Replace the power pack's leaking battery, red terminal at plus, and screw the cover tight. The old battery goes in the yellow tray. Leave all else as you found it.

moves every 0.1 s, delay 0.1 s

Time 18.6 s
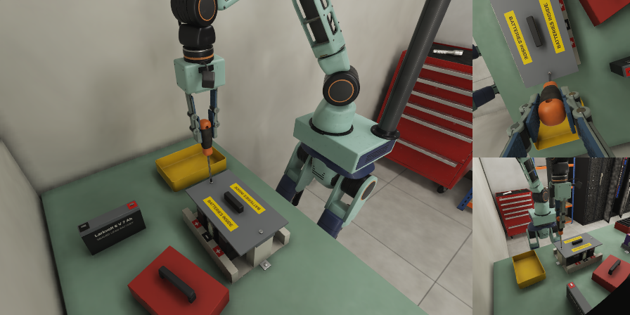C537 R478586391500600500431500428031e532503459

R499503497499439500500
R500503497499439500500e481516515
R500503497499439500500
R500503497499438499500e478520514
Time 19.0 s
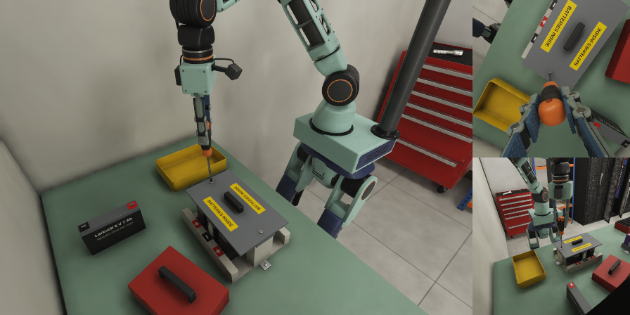C537 R478586390500600500514500401031e525508464

R501503497499439499500
R502503498499439500500e479522513
R502503499499439500500
R502503500499439499500e480524512
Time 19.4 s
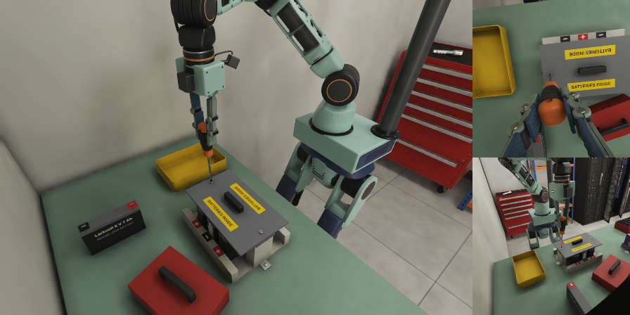C537 R479586389500600500586501449031e517517469

R502503500499439499500
R502503501499440499500e482524510
R502503502499439500500
R502503502499439499500e484525508
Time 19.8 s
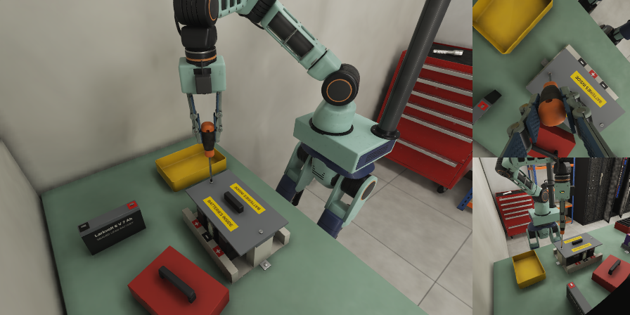C537 R480586390500600501593500536031e510526472

R501503503499439499500
R500503503499440499500
R500503503499439499500e493514505
R499503503499439500500e497508505
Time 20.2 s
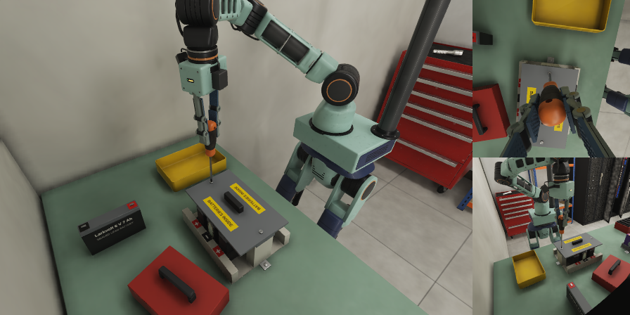C537 R481586391500600501530499595031e505534474

R499503503499440500500e498506505
R498503503499439499500e497506504
R497503502499439499500e497506503
R497503502499439500500
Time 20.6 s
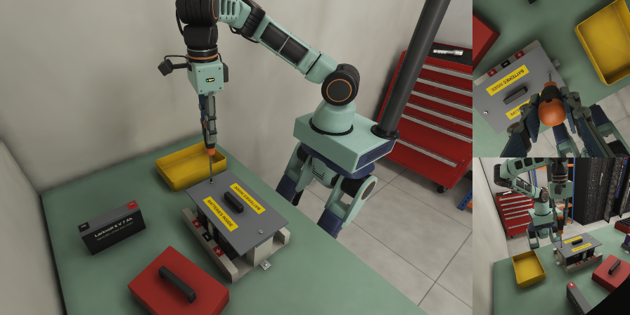C537 R480586392500600501444500583031e504536475

R497504501499444500500
R497504500500464500500
hold
R499504500500498500500
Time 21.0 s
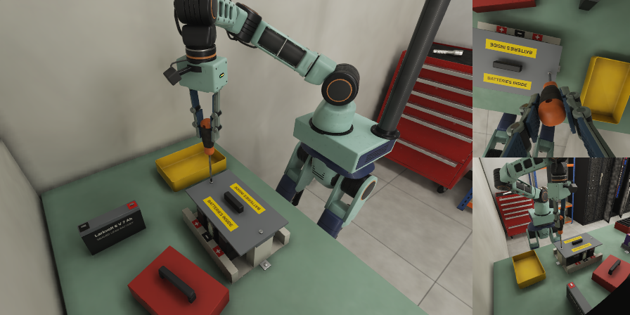C537 R479586393500600501409499542031e502540474

hold
R499503500
R500498500500503500500e499502500
R500494500500509500500
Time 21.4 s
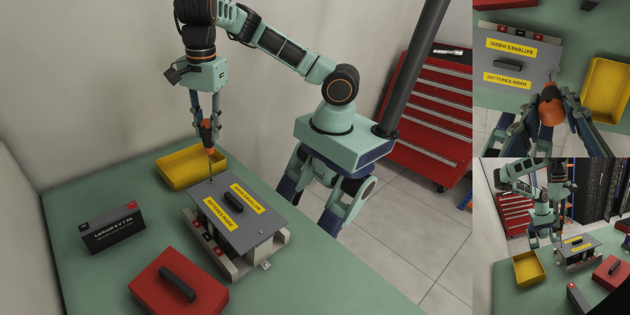C537 R479586393500600501410500544031e502540475

R501493499500529500500
R503496499500549501500
R503499498500559501500e514478501
R502500498500559500500
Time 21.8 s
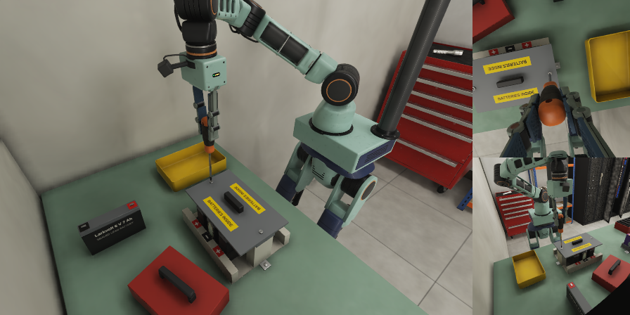C537 R480584392500600500452499588031e506532475

R501500498500560500500
R501499497500560501500e515477496
R501499497500560501500
R499499497500561500500
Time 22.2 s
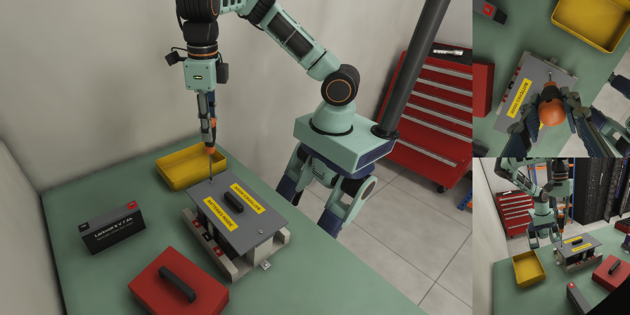C537 R481584391500600500539500592031e513522473

R499499497500559500500e517478490
R498499497500560500500
R498500498500561500500e517480488
R497500498501560501500
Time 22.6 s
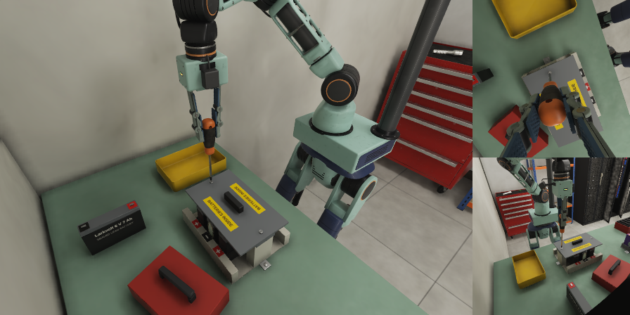C537 R480584390501600500596499527031e520513468

R497500499501560501500e518482486
R497499500500560501500
R497499501500561500500
R497499501500560500500e515487486
